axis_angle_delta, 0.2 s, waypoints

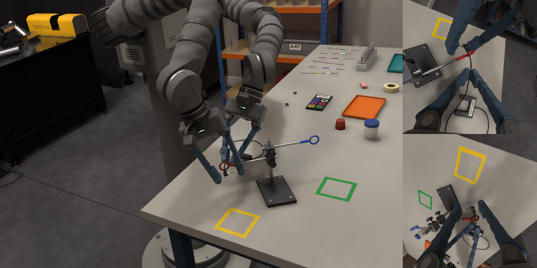R 532 -402 73, 28 19 -94, -79 -51 -34, 44. L 495 -339 60, -8 -59 -81, -98 -11 18, 1. Camera 1012 -1060 617, -56 68 -47, 80 58 -12

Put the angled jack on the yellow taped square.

right position: 0.0 0.0 0.0; rotation: -0.55 -0.83 -0.01 0.2; gripper: 0.6
left position: 0.0 0.0 0.0; gripper: 0.0
